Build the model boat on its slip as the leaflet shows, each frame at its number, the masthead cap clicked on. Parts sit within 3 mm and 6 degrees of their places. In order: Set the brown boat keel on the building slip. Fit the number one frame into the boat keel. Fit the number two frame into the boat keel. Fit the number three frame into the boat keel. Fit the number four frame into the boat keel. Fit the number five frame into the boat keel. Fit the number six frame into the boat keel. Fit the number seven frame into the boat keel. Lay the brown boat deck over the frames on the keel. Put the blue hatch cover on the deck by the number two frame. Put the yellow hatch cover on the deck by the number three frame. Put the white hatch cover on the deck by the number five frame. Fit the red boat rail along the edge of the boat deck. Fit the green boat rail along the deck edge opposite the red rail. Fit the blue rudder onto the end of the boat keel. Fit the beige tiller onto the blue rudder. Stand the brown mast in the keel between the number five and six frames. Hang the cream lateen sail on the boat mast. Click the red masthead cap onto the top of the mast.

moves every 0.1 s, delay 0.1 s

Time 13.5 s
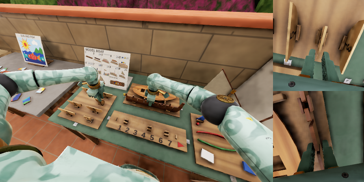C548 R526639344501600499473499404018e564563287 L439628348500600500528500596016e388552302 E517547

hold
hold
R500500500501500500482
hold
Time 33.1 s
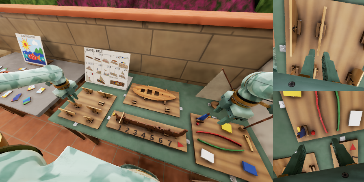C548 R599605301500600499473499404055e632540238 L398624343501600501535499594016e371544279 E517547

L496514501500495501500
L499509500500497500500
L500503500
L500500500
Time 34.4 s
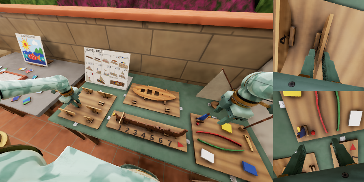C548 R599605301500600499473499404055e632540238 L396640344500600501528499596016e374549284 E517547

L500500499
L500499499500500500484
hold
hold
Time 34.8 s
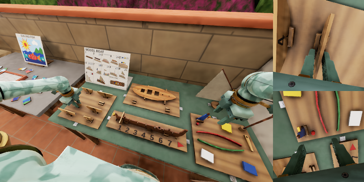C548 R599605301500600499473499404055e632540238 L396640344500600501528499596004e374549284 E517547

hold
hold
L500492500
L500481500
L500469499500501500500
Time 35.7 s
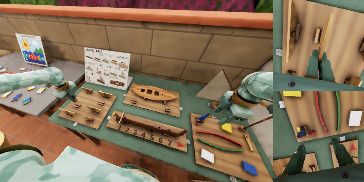C548 R599605301500600499473499404055e632540238 L397622344500600502535498594004e371543279 E517547

L521478492499513500500
L528485490499514500500
L535491487500516499500
L541495485500518499500
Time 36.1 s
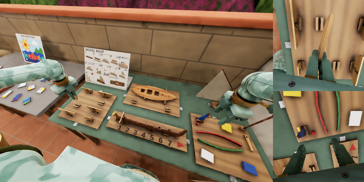C548 R599605301500600499473499404055e632540238 L407614340500600501553499585004e371542279 E517547

L545498484499518500500
L546500484499519500500
L545501484500519500500e510505519
L545500484500519499500e512503521
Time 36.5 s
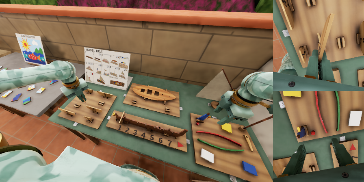C548 R599605301500600499473499404055e632540238 L423613334500600501572499570004e373544283 E517547

L546499483500519499500
L545500483499519500500
L545500484499519500500
L545500484500519500500
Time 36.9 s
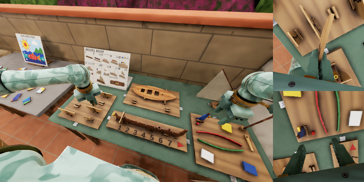C548 R599605301500600499473499404055e632540238 L444613326500600501590500544004e381548296 E517547

L545500483500519499500
L545499483500519499500
L545499482500518500500
L545500481500518500500
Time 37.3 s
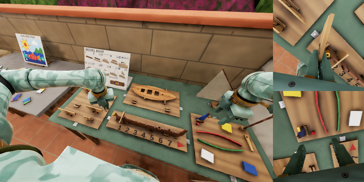C548 R599605301500600499473499404055e632540238 L461613320500600501598500521004e390551305 E517547

L544500480499519500500
L541501479499519499500
L538504479500517499500
L530509482500515499500
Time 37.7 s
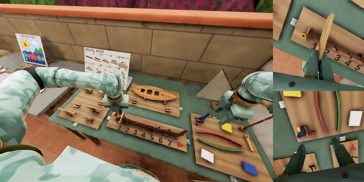C548 R599605301500600499473499404055e632540238 L482614311500600500600500490004e411555318 E517547

L521515487500513500500
L512517493500509500500
L505516497500506499500
L501510499500503499500
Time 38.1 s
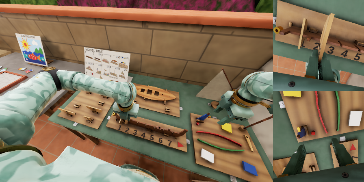C548 R599605301500600499473499404055e632540238 L489619306500600500597500475004e418560319 E517547

L499504500
hold
hold
L500500499
L500501499
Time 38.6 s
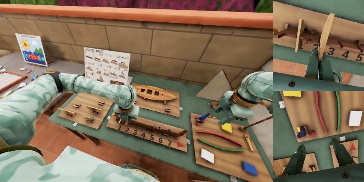C548 R599605301500600499473499404055e632540238 L490622306501600500596499472004e418562319 E517547

L500503499
L499505499500501500500
L499506499
L500506500
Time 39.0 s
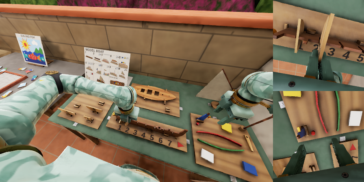C548 R599605301500600499473499404055e632540238 L490624306500600500596500472004e418563318 E517547

L500505500
L500505500
L500505499
L500506499
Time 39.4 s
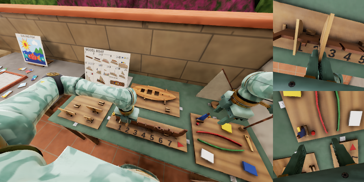C548 R599605301500600499473499404055e632540238 L490626306500600500596500472004e418565318 E517547

L500506500
L500505500
L500505500
L500505500
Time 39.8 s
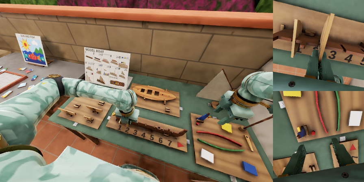C548 R599605301500600499473499404055e632540238 L490628306501600500596500472004e418566317 E517547

L499507499
L500500500500500500500
hold
hold
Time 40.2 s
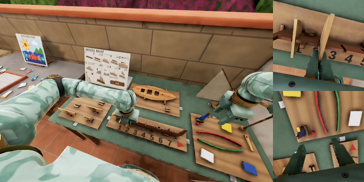C548 R599605301500600499473499404055e632540238 L490628306501600500596500472004e418566317 E517547

hold
hold
hold
L500497499
L500495499
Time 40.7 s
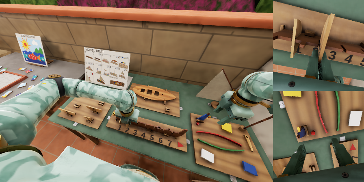C548 R599605301500600499473499404055e632540238 L490628306501600500596500472004e418566317 E517547

L500496500
hold
hold
hold
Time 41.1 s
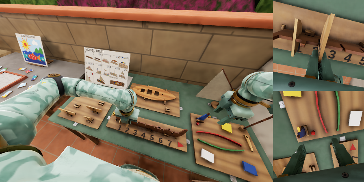C548 R599605301500600499473499404055e632540238 L490627306501600500596499472004e418565317 E517547

L499500500499500500500
L498501501498499500500
L498503501
L499505500
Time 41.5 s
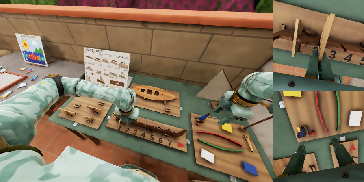C548 R599605301500600499473499404055e632540238 L490628307501600499596499472004e417566317 E517547

L500506499
L500506499
L500505499
L500505500
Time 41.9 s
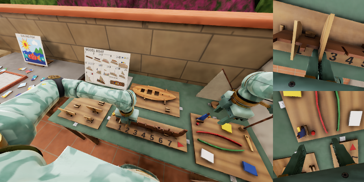C548 R599605301500600499473499404055e632540238 L489630306501600499596499472004e418567317 E517547

L500505500
L500507500
L500509500
L500506500
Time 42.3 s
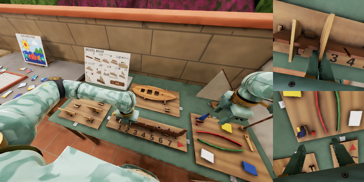C548 R599605301500600499473499404055e632540238 L490633306500600498596499472004e418569316 E517547

L500505500
L500506500
L500505500
L500504500
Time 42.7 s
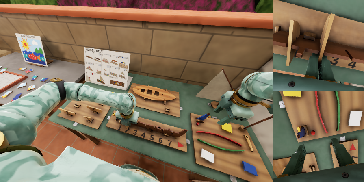C548 R599605301500600499473499404055e632540238 L490635306501600499596499472004e418570315 E517547

L500503500
hold
hold
L500501500499500500512
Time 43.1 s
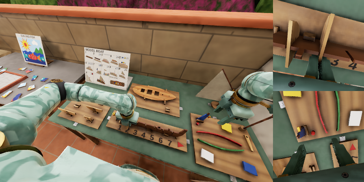C548 R599605301500600499473499404055e632540238 L490636306501600499596499472004e418571315 E517547

hold
L500500500
hold
L500492499
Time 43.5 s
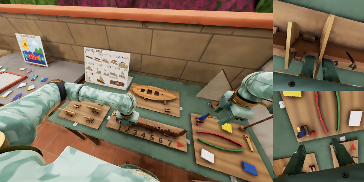C548 R599605301500600499473499404055e632540238 L490636306501600498596499472016e418571315 E517547

L500481499501500500500
L499472500501497500500
L499469501500493500500
L497470504500489500500
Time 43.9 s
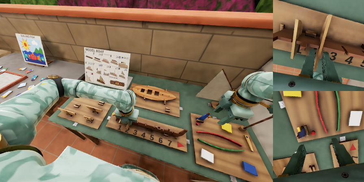C548 R599605301500600499473499404055e632540238 L489628306501600499597499475016e417567317 E517547

L493474508500487500500
L489480514500485501500
L485485520500484501500
L481490525500483500500
